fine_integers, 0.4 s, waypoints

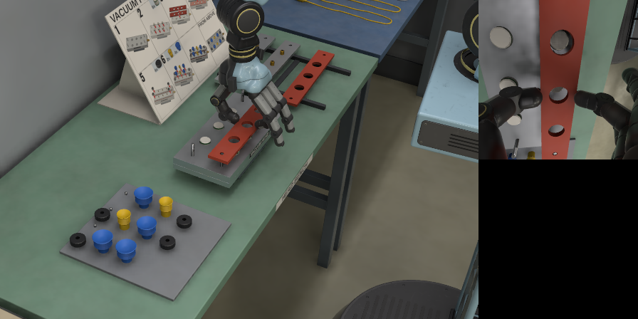R 556 75 93, -12 1 -99, -99 10 12, 40, tips 0 -33 159, 30 95 176, 0 31 161, -30 95 176. Base. Camera 105 1472 1144, 25 -75 -62, -93 -35 5
55634,7502,9299,20544,-22634,-1396,4005,0,-3257,15855,3034,9478,17584,0,3077,16082,-3034,9474,17588,0,0,0

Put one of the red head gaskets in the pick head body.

55613,7437,8314,20539,-22652,-1394,2563,0,-2230,15437,3034,9547,17560,0,1329,15284,-3034,9540,17579,-6,0,2
